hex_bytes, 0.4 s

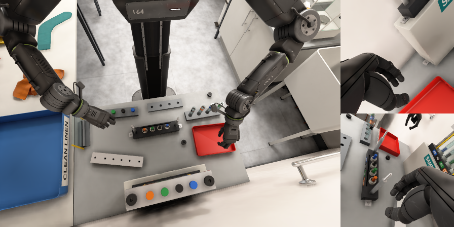R -214 622 207, 4 100 4, 95 -2 -33, 20, tips 13 23 105, 20 56 106, 6 56 106, -8 34 55, -18 33 50. L 266 636 137, 0 100 0, -3 0 100, 20, tips 13 -23 104, 20 -56 106, 6 -56 105, -8 -34 55, -18 -33 50. Base. Camera 829, 7 93 36, 100 -8 0

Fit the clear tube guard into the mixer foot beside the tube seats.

67C3B182F7FB8A04C3BFF800800800800800800800800800800800800800800800800800800800800800BFB800800800800800800800800800800800800800800800800800800
